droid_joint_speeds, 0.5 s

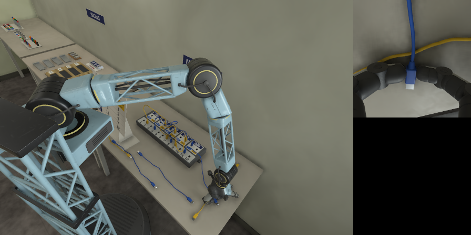R joints 57 75 -16 91 48 19 -65, 286 -617 3, -1 -2 -100, 73 -68 0, 11, tips 0 -20 158, 30 125 157, 0 15 160, -30 124 157. Torso joints 773. Base. Camera -250 -558 1050, 68 26 -69, 41 -91 6

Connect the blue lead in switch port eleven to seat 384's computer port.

[-0.12, 0.00, -0.05, 0.08, 0.04, -0.19, 0.07, 0.91, 0.000, 0.000, 0.000, 0.000, -0.003, 0.004, 0.000, -0.001, 0.000, 0.000, -0.009, 0.007, 0.000, 0.000, 0.000, 0.000]
